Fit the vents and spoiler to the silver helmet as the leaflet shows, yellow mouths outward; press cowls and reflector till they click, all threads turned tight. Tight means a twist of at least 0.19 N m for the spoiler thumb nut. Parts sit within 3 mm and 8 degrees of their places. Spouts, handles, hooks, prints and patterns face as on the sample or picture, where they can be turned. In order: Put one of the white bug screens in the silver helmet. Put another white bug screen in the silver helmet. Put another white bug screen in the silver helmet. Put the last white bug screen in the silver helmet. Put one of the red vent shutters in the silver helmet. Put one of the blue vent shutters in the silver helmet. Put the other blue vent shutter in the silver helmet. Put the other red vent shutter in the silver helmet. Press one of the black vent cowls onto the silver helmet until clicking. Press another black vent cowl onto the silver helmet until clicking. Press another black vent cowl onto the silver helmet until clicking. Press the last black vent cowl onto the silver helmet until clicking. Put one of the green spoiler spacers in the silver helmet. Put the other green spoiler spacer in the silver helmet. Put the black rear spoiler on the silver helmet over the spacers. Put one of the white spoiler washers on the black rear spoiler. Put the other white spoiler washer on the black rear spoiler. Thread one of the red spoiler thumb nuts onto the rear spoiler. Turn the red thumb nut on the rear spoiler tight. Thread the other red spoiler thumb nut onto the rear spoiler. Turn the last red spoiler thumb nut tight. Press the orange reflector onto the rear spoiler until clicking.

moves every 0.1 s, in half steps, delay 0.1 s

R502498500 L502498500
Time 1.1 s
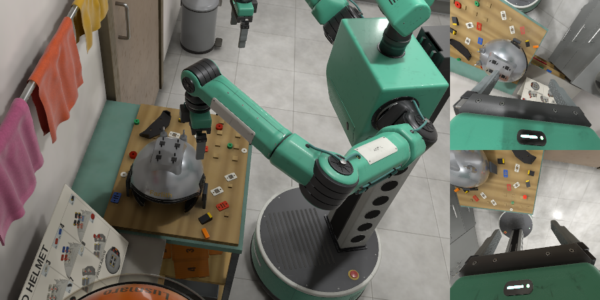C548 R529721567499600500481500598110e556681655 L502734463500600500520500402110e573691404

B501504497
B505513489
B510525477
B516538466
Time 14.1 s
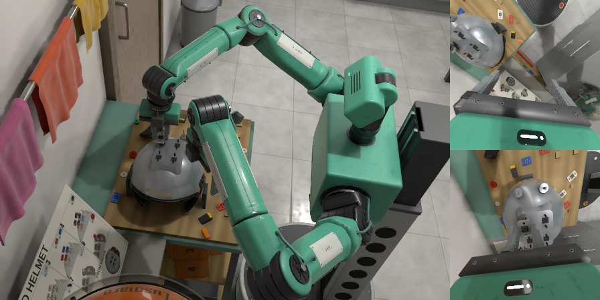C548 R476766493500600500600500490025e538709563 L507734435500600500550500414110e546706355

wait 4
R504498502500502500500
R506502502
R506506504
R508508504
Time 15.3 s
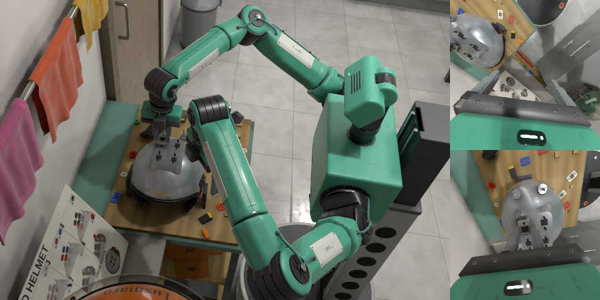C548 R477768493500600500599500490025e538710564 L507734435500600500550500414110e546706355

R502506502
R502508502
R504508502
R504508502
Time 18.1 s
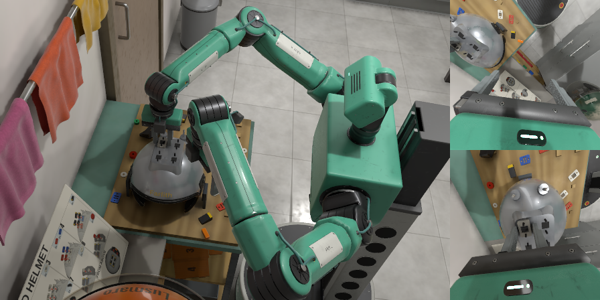C548 R477771493500600500599500489033e537711565 L507734435500600500550500414110e546706355

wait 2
R504488502
R504476504
R509464516
R517464531500498500506
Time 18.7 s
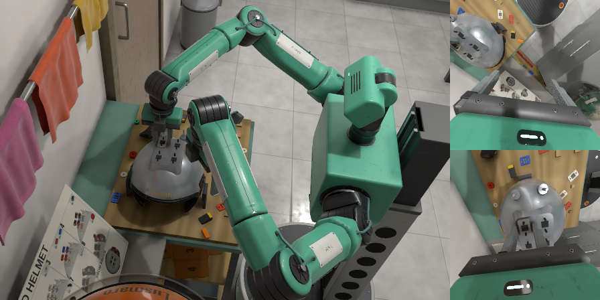C548 R477768493500600500599500490033e538710566 L507734435500600500550500414110e546706355

R530484561500486500500
R541512585498472500500
R545534595498466500500e531518595
R547548593500464500500
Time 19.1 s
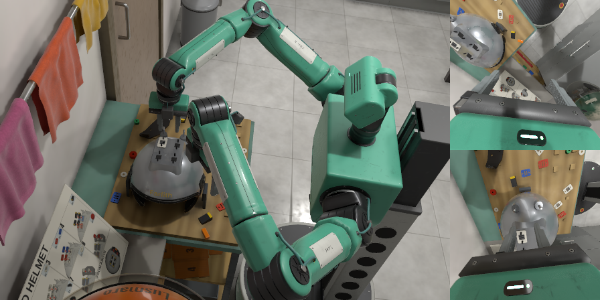C548 R483767507500600500600500503039e544710582 L507734435500600500550500414110e546706355

R545560587500462500500
R543568581500462498500
R540576577500464498500
R540580573500464500500e530544567
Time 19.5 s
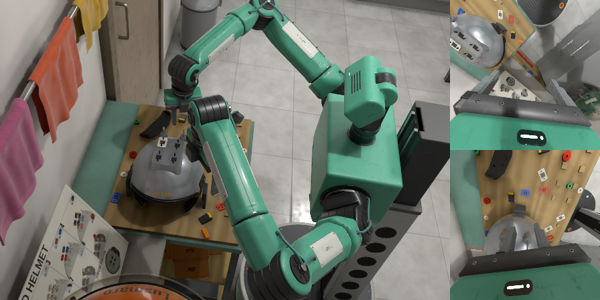C548 R492780525500600500596500529039e551719600 L507734435500600500550500414110e546706355

R540582571500468500500e532542561
R538582567500472500500e532546557
R536584565500480500500e532548553
R536584563500488500500e532546547
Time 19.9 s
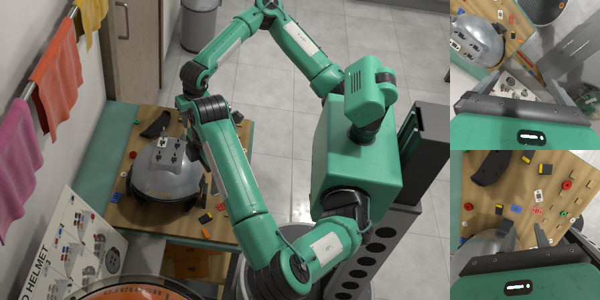C548 R499798539500600500587500550039e558728613 L507734435500600500550500414110e546706355

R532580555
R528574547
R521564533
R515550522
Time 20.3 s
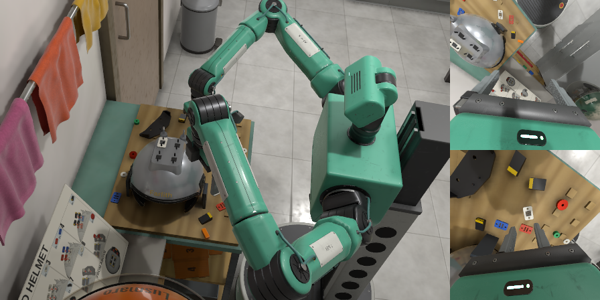C548 R505815551500600500585500553039e564736620 L507734435500600500550500414110e546706355

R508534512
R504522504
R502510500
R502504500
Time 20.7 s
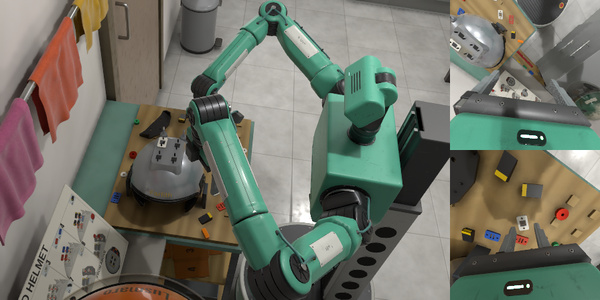C548 R507822553500600500585500553039e564739621 L507734435500600500550500414110e546706355

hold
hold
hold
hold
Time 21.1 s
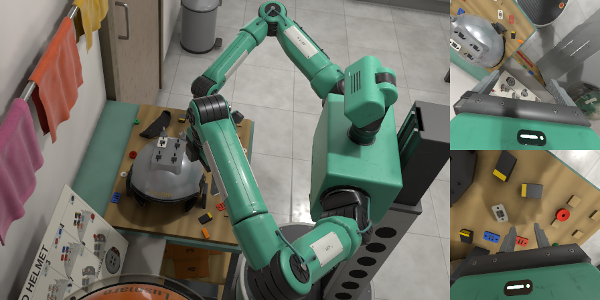C548 R507823553500600500585500553039e564739621 L507734435500600500550500414110e546706355

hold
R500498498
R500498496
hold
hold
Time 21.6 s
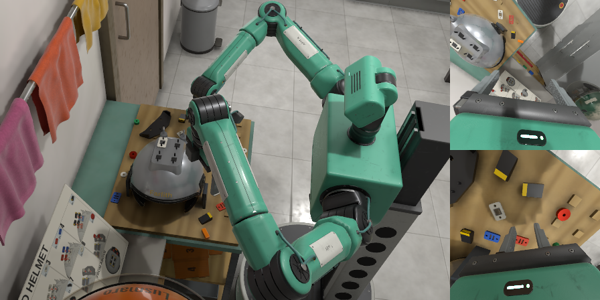C548 R506823552500600500585500553039e564739621 L507734435500600500550500414110e546706355

hold
R500486500500498500500
R494474500e498484494
R476464503500496500500
R456462503500492500500
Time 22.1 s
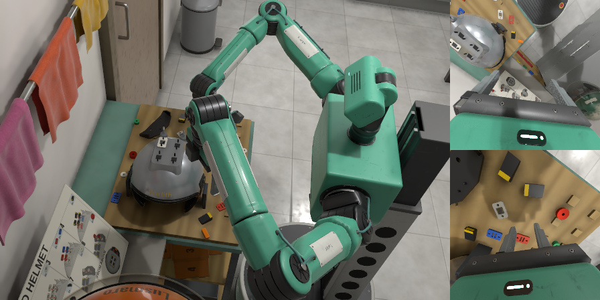C548 R504818553500600500584500554039e564737620 L508734435500600500550500414110e546706355

R440478506500490500500
R436502506500490500500
R450518506500492500500
R468522503
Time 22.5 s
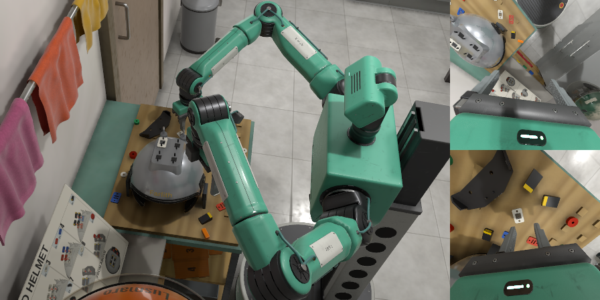C548 R492817554501600500580500560039e558738615 L507734435500600500550500414110e546706355

R484518503
R492514500
R498508500
R500504500
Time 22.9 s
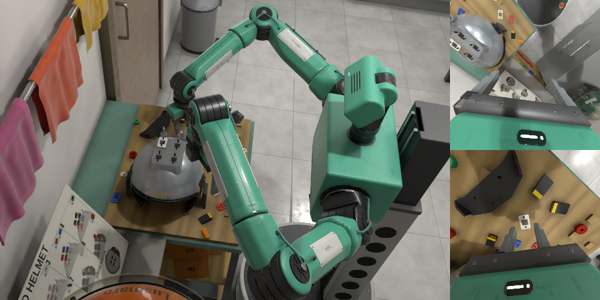C548 R489821554501600500580500560039e556740614 L507734435500600500550500414110e546706355

hold
hold
hold
R502510502
R502524502e494506496
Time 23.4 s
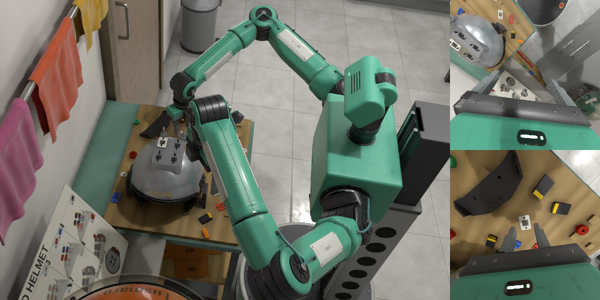C548 R489822554500600500580500560039e556741614 L507734435500600500550500414110e546706355

R502532502
R502530500
R504522500
R502510500
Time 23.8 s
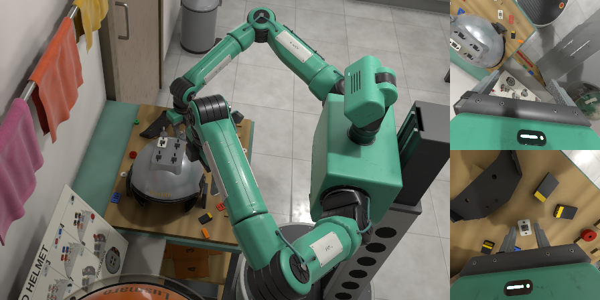C548 R489828554500600500580500560039e555743614 L507734435500600500550500414110e546706355

hold
R502500500
R502498500500500500490
hold
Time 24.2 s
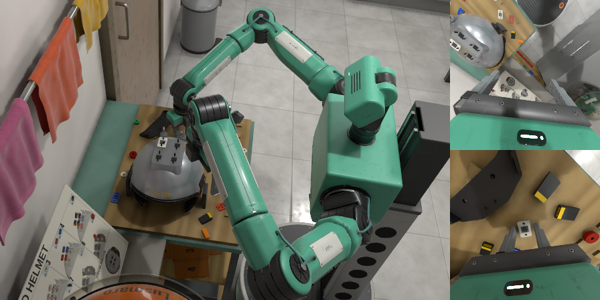C548 R489829554500600500580500560037e554743614 L507734435500600500550500414110e546706355

R502498500
R502500500
R502500500500500502493
hold
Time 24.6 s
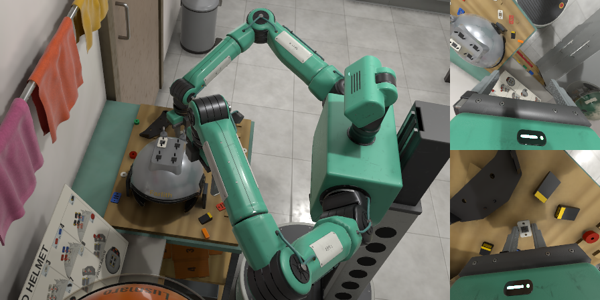C548 R489829554500600500580500560025e555743614 L507734435500600500550500414110e546706355

hold
hold
R502486500
R502470500
R500446492
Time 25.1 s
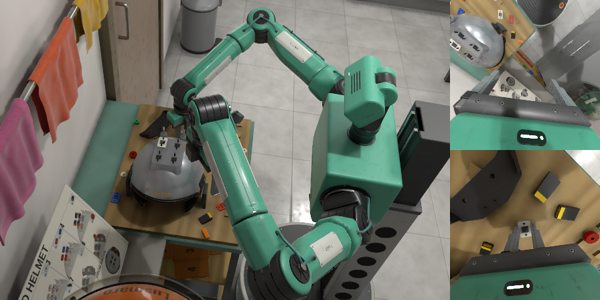C548 R489827554500600500580500560025e555742614 L507734435500600500550500414110e546706355

R501428480
R501416460
R500410446e483454469
R500408436500506498500e479450461
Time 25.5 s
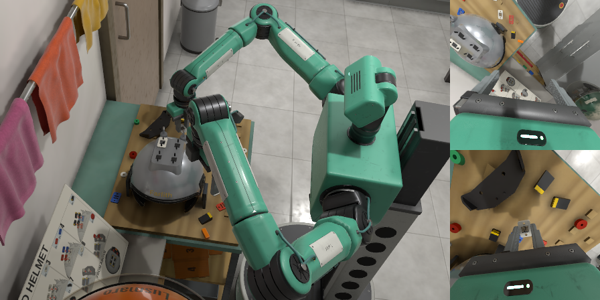C548 R489812548500600500580501560025e554734611 L507734435500600500550500414110e546706355

R500408436500514498500e479452459
R500408438500522500500e481452457
R500406438500526500500
R500408438500530500500
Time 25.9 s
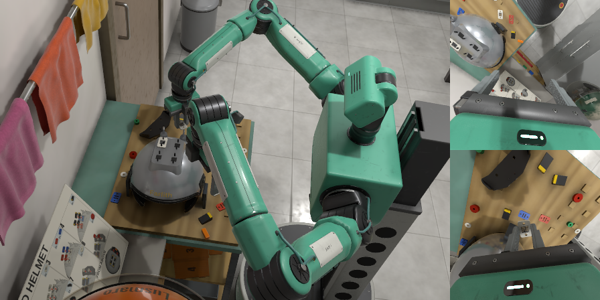C548 R489793535500600500586500550025e551723603 L507734435500600500550500414110e546706355

R500410436500532500500
R500414434500534500500
R502416428500534500500
R501424422500534500500e484452430
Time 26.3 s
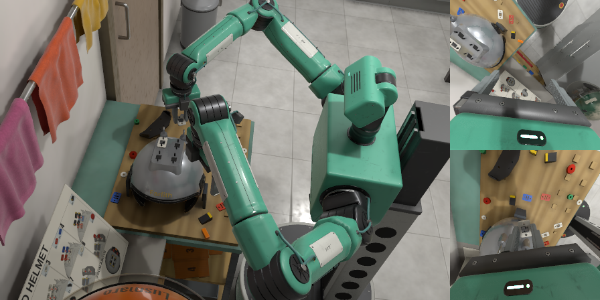C548 R489775521500600500596500529025e548714592 L507734435500600500550500414110e546706355

R499434416500534500500e484454424
R499454414500532500500e480466423
R501470416500530500500
R502490428500526500500
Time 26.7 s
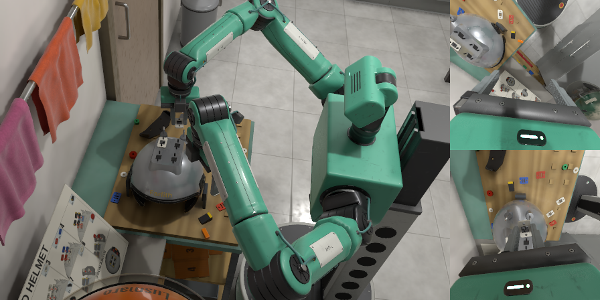C548 R489763503500600500600500505025e545705576 L507734435500600500550500414110e546706355

R502504444500522500500
R503514464500514500500
R501516480498510502500
R502514492
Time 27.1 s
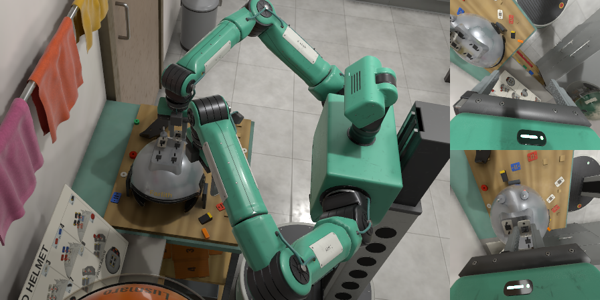C548 R489764492501600500600499491025e542705569 L507734434500600500550500414110e546706355

R502512500
R502506502500500500500
R502502502
hold
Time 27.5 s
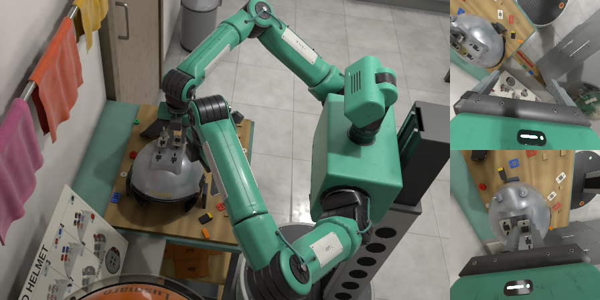C548 R488766492500600500599500489025e542706569 L507734435500600500550500414110e546706355

hold
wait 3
R504500504
hold
R504498504
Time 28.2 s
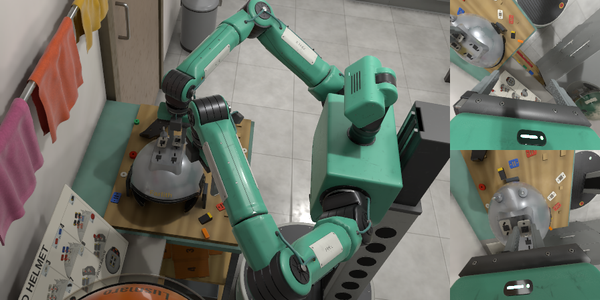C548 R489767492500600500599500489025e542706569 L507734435500600500550500414110e546706355

hold
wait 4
R502500502
R500502502
R500504502
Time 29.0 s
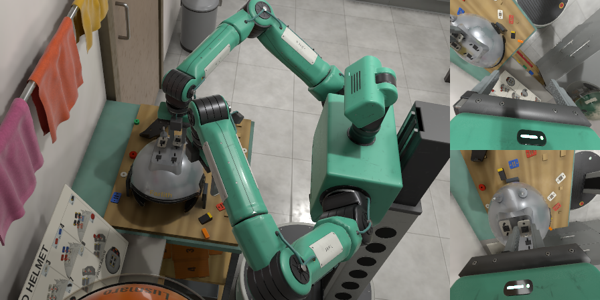C548 R489767492500600500599500489025e542706569 L507734435500600500550500414110e546706355

R502504502
R504506500
R502506502
R502506502
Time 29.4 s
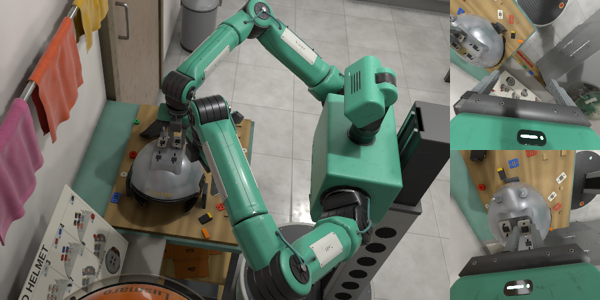C548 R488768492500600500599500489025e541707569 L507734435500600500550500414110e546706355

R502506502
R504508502
R502508502
R502508502
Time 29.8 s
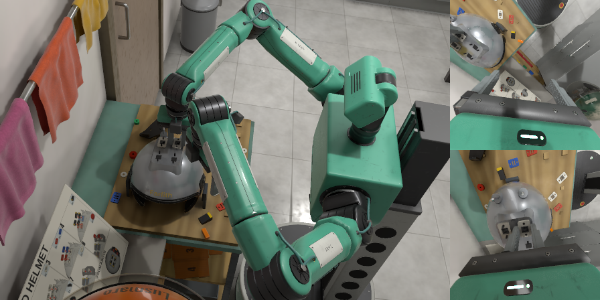C548 R488770492500600500599500489025e541707569 L507734435500600500550500414110e546706355

R502508502
hold
R502500502
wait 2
R504500502500500500508
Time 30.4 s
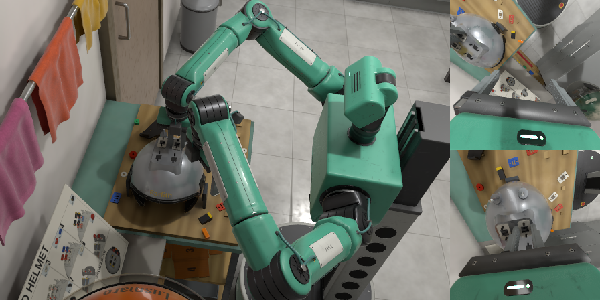C548 R488771492500600500599500489025e540708570 L507734435500600500550500414110e546706355

hold
hold
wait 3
R502486502
R504474502e506488494
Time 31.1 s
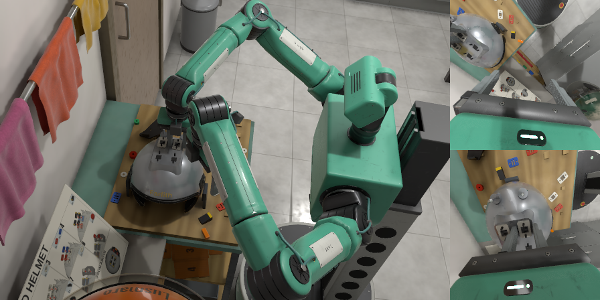C548 R489772492500600500599500489033e541708570 L507734435500600500550500414110e546706355

R512462506500506500500
R528462509500514500506
R555480520500522500500
R577506530500528500500
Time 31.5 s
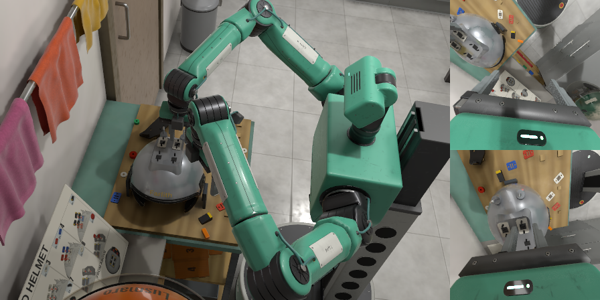C548 R492765493500600500599500483039e545703572 L507734434500600500550500414110e546706355

R585532533500534500500
R581552531500536500500e529488541
R575566528500534498500e523492533
R569574526500534498500
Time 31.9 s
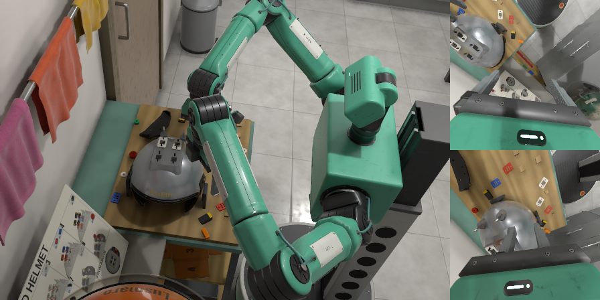C548 R509773499499600500591500460039e552700582 L507734435500600500550500414110e546706355

R563580524500536498500
R561584522500536500500
R559586522500534500500
R559586520500534500500e496504498
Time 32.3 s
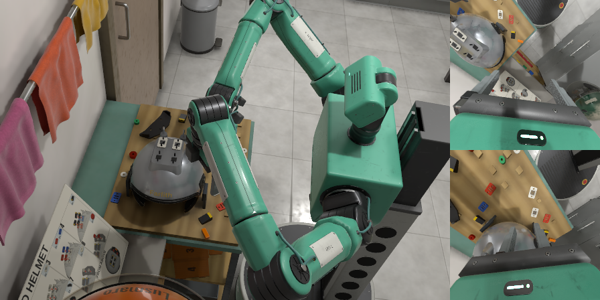C548 R521790504500600500578500438039e553701585 L507734435500600500550500414110e546706355

R557584520500534500500e492504490
R555582518502534500500e487506484
R546578515500530498500e479512481
R536572513500526498500e477514479
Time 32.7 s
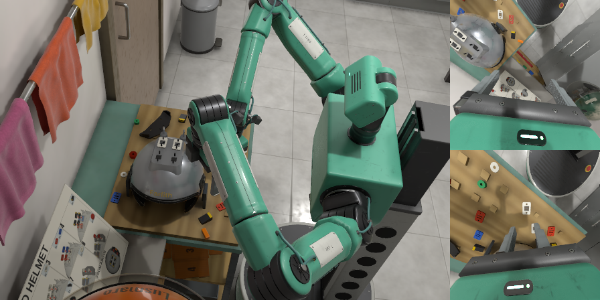C548 R532809508500600500561500421039e551702582 L507734435500600500550500414110e546706355

R524558509500518500500e475518481
R518546505500512500500e476530495
R510530502e478536507
R506518502500502500500e484534513
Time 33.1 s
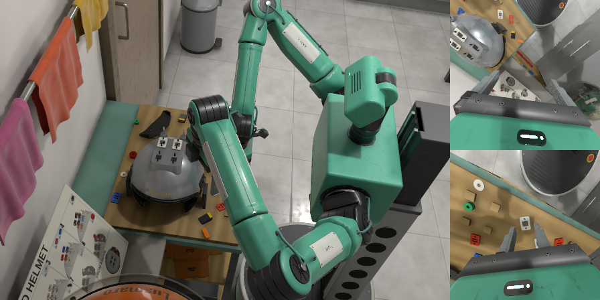C548 R537821510501600500551500414039e546706581 L507734435500600500550500414110e546706355

R502508502e492520508
Re496508502
hold
hold
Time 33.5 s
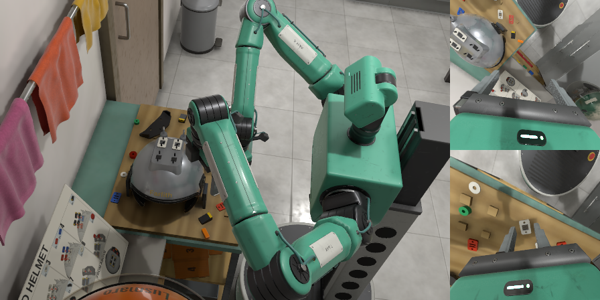C548 R537822510501600500550500414039e545709581 L507734435500600500550500414110e546706355

hold
hold
R498510500
R496522498500502502500
R498528498
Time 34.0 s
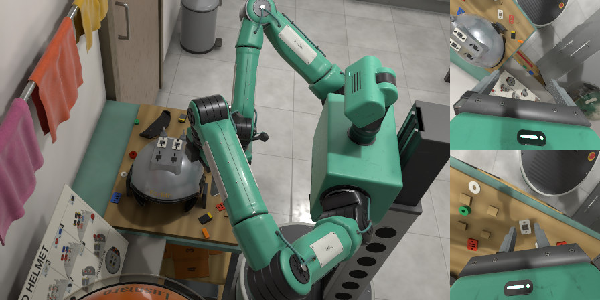C548 R537824510500600500550500414039e544710580 L507734435500600500550500414110e546706355

R500526500e484530503
R502518502e486538514
R502510502e491534518
Re496516510
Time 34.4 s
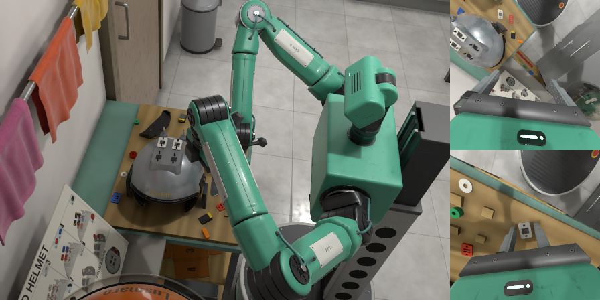C548 R536829509500600500550500413039e541716582 L507734435500600500550500414110e546706355

hold
hold
R502498500500500500490
hold
